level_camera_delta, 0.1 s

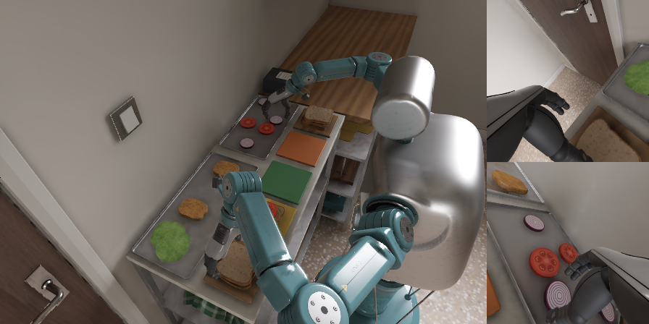R 110 826 1084, 0 100 0, -100 0 10, 65, tips 15 7 124, 21 87 125, 4 87 125. L -73 725 388, 12 98 16, 58 -20 79, 86, tips 15 4 124, 22 -97 125, 4 -97 125. Base. Camera 864, -3 71 70, 100 4 0

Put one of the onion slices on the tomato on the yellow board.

R501512504500500500501t500499500i500500500m500500500 L500500500500500500499t500499500i500500500m500500500
